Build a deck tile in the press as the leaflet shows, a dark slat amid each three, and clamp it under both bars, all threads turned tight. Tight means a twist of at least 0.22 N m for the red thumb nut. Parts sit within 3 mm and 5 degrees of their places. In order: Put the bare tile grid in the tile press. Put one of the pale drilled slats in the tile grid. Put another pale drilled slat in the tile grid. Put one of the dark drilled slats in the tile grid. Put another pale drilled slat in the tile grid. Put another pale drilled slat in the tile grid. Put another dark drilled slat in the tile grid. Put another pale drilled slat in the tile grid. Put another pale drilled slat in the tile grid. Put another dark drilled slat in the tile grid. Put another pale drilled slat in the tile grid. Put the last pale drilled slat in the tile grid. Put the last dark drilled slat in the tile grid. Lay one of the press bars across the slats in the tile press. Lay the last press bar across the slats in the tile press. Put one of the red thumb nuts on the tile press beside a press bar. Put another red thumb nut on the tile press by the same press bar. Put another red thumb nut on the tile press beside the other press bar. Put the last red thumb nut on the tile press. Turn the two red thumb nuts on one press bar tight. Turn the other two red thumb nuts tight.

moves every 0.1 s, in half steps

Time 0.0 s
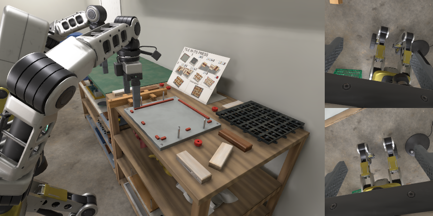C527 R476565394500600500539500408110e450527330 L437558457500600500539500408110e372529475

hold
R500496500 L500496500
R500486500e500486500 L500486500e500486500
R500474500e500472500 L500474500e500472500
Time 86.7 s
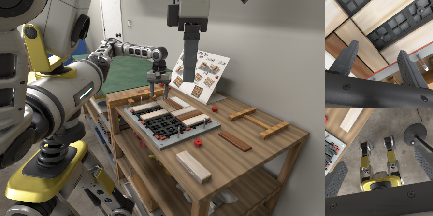C527 R514526348500600500490500401110e460489303 L498599477500600500403500523064e433544507

L498500540500430500500e479496498
L498500540500430500500e480492498
L495500539500428500500e482496497
L497500539502428499500e480492498
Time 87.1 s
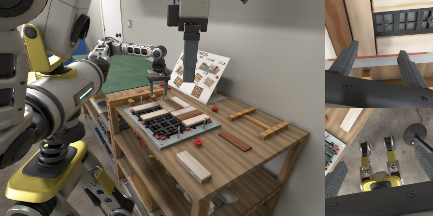C527 R514526348500600500490500401110e460489303 L497599486500600499405500469064e428544507

L495500539502430499500e484492497
L495500539500430500500
L497500539500428500500
L496500541501428502500
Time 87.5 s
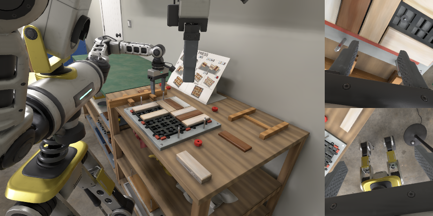C527 R514526348500600500490500401110e460489304 L496599494500600500434500424064e425542506

L496500541500430500500
L497500539500430500500
L497500539500428500500
L497500539500428500500e494502500
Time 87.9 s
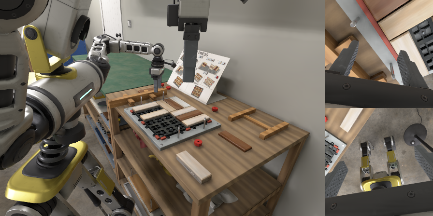C527 R514526348500600500490500401110e460489304 L496599503500600500483500401064e424540506

L495500539500428500500
L498500540502430499500
L496500541503430501500
L495500539500428500500
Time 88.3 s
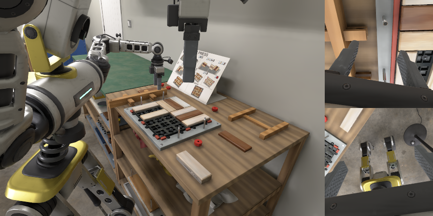C527 R514526348500600500490500401110e460489303 L495599512500600500536500407064e423540506

L495500539500428500500
L497500539500430500500
L497500539500430500500
L497500539500428500500e503506501
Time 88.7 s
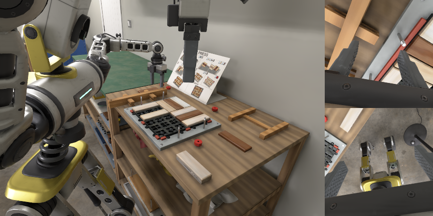C527 R514526348500600500490500401110e460489303 L494599520500600500579500439064e424539506

L498500540502428499500
L496500541502430499500
L495500539500430500500
L497500539500428500500
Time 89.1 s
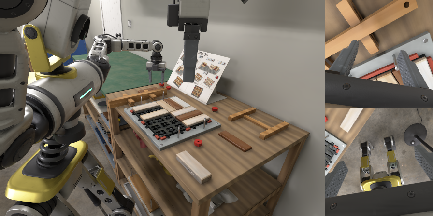C527 R514526348500600500490500401110e460489303 L493599529500600500599500488064e425540506

L497500539500428500500
L495500539500428500500
L496500541500430500500
L498500540502430499500
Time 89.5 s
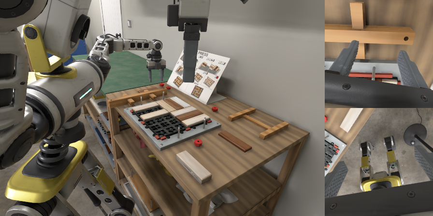C527 R514526348500600500490500401110e460489303 L492599538500600499591500541064e428540507

L497500539503428501500
L497500539501428502500
L496500541500430500500
L496500541502430499500
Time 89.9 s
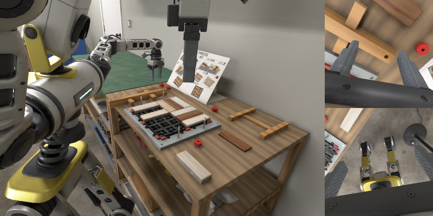C527 R514526348500600500490500401110e460489303 L492599547500600500557501582064e432542507

L495500539502428499500
L497500539500428500500
L497502539500430500500
L497506539500430500500
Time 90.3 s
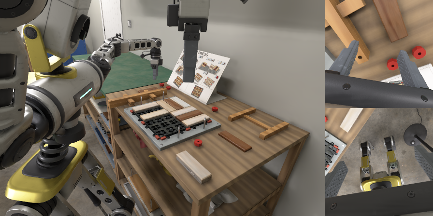C527 R514526348500600500490500401110e460489303 L491599554500600499512501599064e437544508

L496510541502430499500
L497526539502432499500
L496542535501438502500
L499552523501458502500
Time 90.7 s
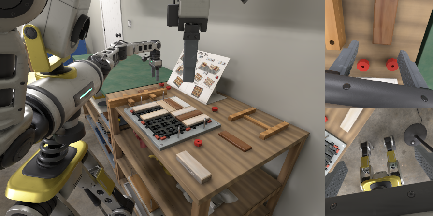C527 R514526348500600500490500401110e460489303 L490605563500600499456500590064e445549507

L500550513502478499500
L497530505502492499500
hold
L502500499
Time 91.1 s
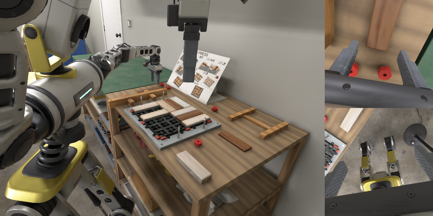C527 R514526348500600500490500401110e460489303 L490612565500600500447500585064e447551507

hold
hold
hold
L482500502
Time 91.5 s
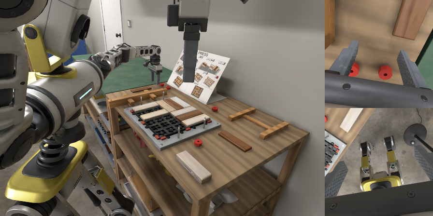C527 R514526348500600500490500401110e460489303 L490612565500600500448500585064e447551507

L461500504
L443498505
L439500504
L447500504
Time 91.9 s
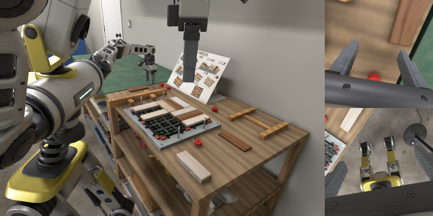C527 R514526348500600500490500401110e460489303 L479612566500600500448500585064e438545508

L461500504e470488497
L480500502
hold
L498500501
hold
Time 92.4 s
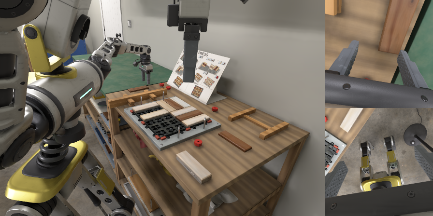C527 R514526348500600500490500401110e460489303 L474612566500600500448500585064e435543507

L496500501
L485500505
L470498511499498498500
L464498513
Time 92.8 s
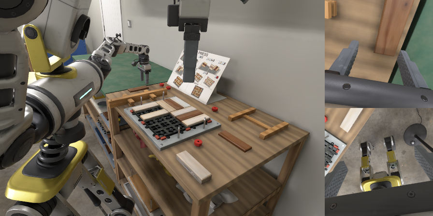C527 R514526348500600500490500401110e460489303 L471612567500600500448500585064e433543507

L468500512
L483500507
L494500502
hold
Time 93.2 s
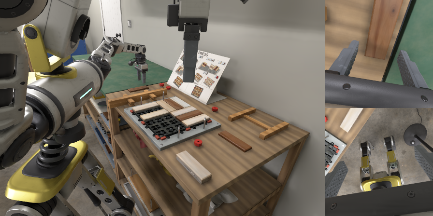C527 R514526348500600500490500401110e460489303 L466612569501600500447500585064e432542507

L500500500
L500504500500500500496
L500526500
L502548499501498502500
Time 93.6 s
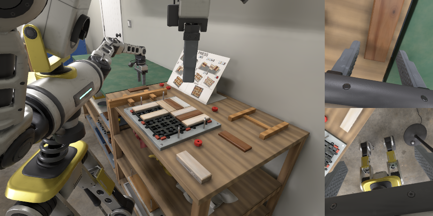C527 R514526348500600500490500401110e460489303 L466616569500600500447500585060e432543507

L503552501
L501542502
L500524500502500499500
hold
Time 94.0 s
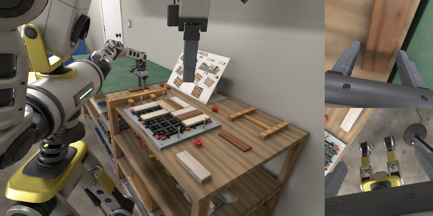C527 R514526348500600500490500401110e460489303 L466623569500600500446500584060e435546508

hold
L500498500500500500476
L500500500
hold
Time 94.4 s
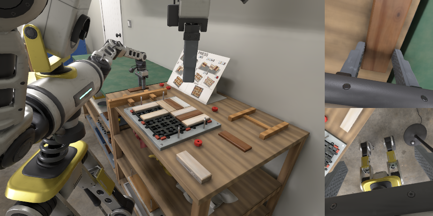C527 R514526348500600500490500401110e460489303 L466623569500600501446499584045e435546508

hold
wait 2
L500472500
L501440497500502500500
L503414484500512500500
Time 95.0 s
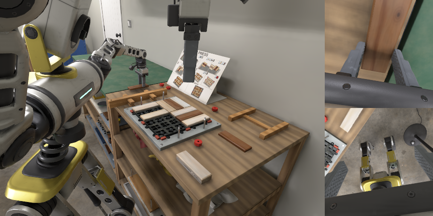C527 R514526348500600500490500401110e460489303 L466617569500600501447499585045e433543507

L508404466498528501500
L516420443498546501500
L522450422500562500500
L525476413500570500500
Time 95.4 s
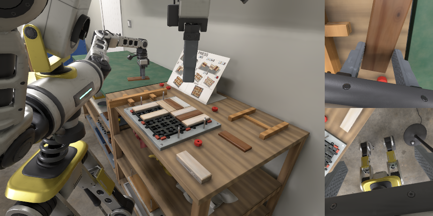C527 R514526348500600500490500401110e460489303 L470600557500600501477499597045e422533504

L527492412498570501500
L528500414498570501500
L526502415498570501500
L525502413498570501500
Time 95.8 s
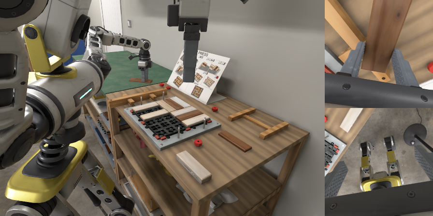C527 R514526348500600500490500401110e460489303 L475599538500600501530499595045e415529501

L525502413498570501500
L526502415498568501500e489506499
L526500415498568501500
L526500415498570501500
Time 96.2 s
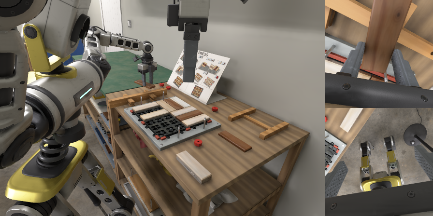C527 R514526348500600500490500401110e460489303 L481599519500600501574500567045e413530501

L525500413498570501500
L526500415498568501500
L526500415500568500500
L526502415500570500500
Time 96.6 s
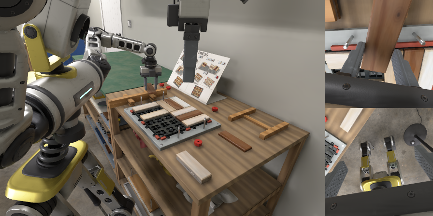C527 R514526348500600500490500401110e460489303 L487600501500600501598500521045e416531502

L526502415498570501500e532524515
L526500415498568501500e541530517
L524500415500568500500
L524500415500570500500
